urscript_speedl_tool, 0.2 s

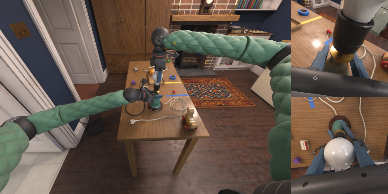R 70 344 582, 0 100 1, 14 0 -99, 59. L 85 476 592, 81 34 48, 51 0 -86, 46. Camera 579, 0 65 76, 100 0 0

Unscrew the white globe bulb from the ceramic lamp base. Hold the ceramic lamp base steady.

speedl(in_tool([0.000, -0.001, 0.003, 0.00, -0.02, 0.00]), a=5) # right
rq_move(128) # right
speedl(in_tool([0.001, 0.001, 0.000, 0.00, 0.00, 0.00]), a=5) # left
rq_move(185) # left
